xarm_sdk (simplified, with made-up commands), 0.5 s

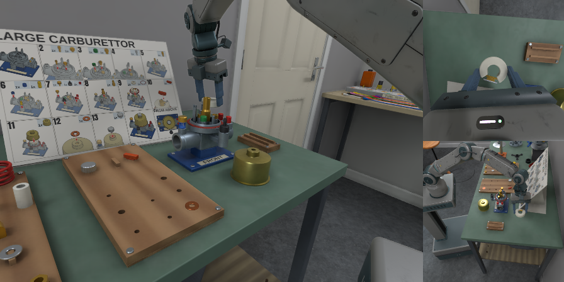R 618 -406 90, -4 -28 -96, -99 14 0, 61. Camera 236 237 243, 46 -81 -36, -85 -52 7
arm.set_servo_cartesian([617.8, -406.5, 90.4, -179.7, -16.1, -98.3])
arm.set_gripper_position(471)

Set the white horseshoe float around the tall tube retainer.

arm.set_servo_cartesian([565.7, -306.4, 157.2, -179.7, -15.8, -150.2])
arm.set_gripper_position(449)
